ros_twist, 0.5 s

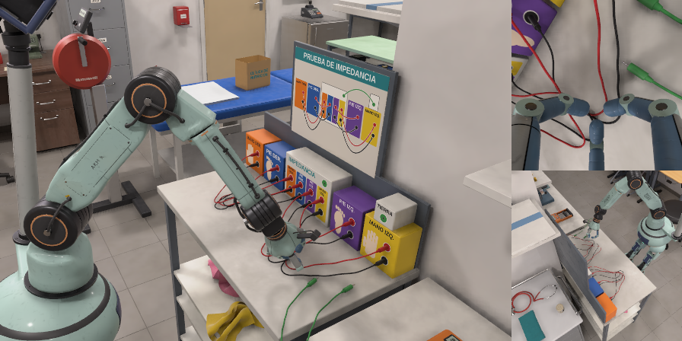R 507 -190 913, 52 14 -84, -80 -26 -54, 20, tips 0 -18 133, 15 9 133, -15 9 132. Camera -59 -963 1677, 44 77 -47, 87 -49 1

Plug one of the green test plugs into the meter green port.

twist: {linear: {x: -0.034, y: -0.122, z: -0.029}, angular: {x: 0.02, y: 0.07, z: 0.02}}
gripper: {position: 0.020}
thumb: {thumb_x: 0.000, thumb_y: 0.000, thumb_z: 0.000}
index: {index_x: 0.000, index_y: 0.000, index_z: 0.000}
middle: {middle_x: 0.000, middle_y: 0.000, middle_z: 0.000}
